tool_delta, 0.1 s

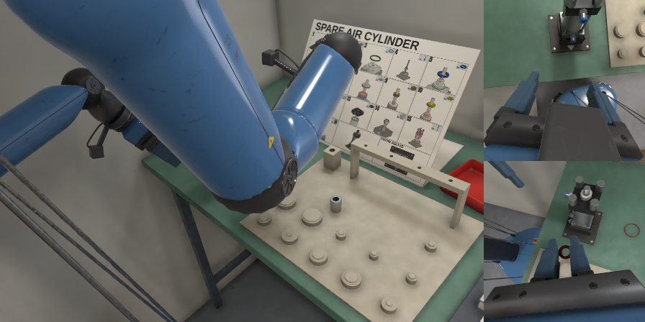R -21 444 654, -62 75 25, 38 1 93, 21. L -236 476 679, 45 86 22, 45 0 -89, 80. Base. Camera 1431, -10 61 78, 99 15 0

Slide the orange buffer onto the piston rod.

R550526520515501484492 L500500500500500500500 B500500500
